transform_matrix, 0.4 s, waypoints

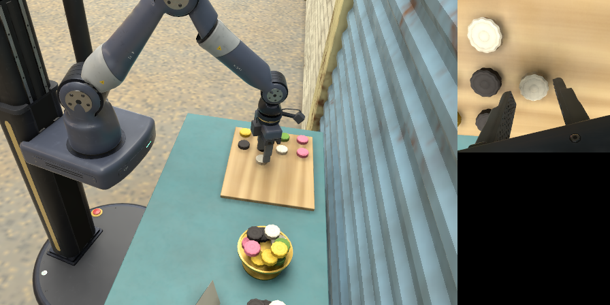R 514 186 50, 0 0 -100, 57 -82 -1, 47. Base. Camera 699 -669 792, -25 71 -65, 93 37 5
matrix: 0.820 0.573 -0.004 0.514 0.573 -0.820 0.003 0.186 -0.001 -0.005 -1.000 0.050; gripper: 0.047
base: 0.000 0.000 0.000

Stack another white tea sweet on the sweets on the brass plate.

matrix: 0.825 0.565 -0.005 0.513 0.565 -0.825 0.003 0.185 -0.002 -0.005 -1.000 0.042
